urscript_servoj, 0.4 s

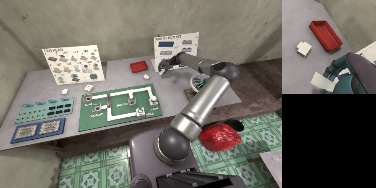R joints 53 70 50 70 -17 36 -59, 661 -184 905, 2 1 -100, 83 56 2, 22, tips 15 27 124, 24 63 126, 6 64 125, -10 41 57, -22 41 52. Torso joints 734. Base. Camera 12 137 1607, 54 -11 -84, -20 -98 0
servoj([0.9276, 1.2236, 0.8688, 1.2170, -0.2965, 0.6200, -1.0325])
rq_move(197)
set_thumb([0.015, 0.027, 0.124])
set_index([0.024, 0.063, 0.126])
set_middle([0.006, 0.064, 0.125])
set_ring([-0.010, 0.041, 0.057])
set_little([-0.022, 0.041, 0.052])
set_torso([0.734])
set_base([0.000, 0.000, 0.0000])

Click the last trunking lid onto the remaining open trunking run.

servoj([0.6280, 0.7875, 0.4940, 1.7246, -0.1169, 0.0590, -0.4112])
rq_move(238)
set_thumb([0.016, 0.040, 0.121])
set_index([0.023, 0.056, 0.124])
set_middle([0.006, 0.058, 0.123])
set_ring([-0.011, 0.042, 0.056])
set_little([-0.021, 0.041, 0.052])
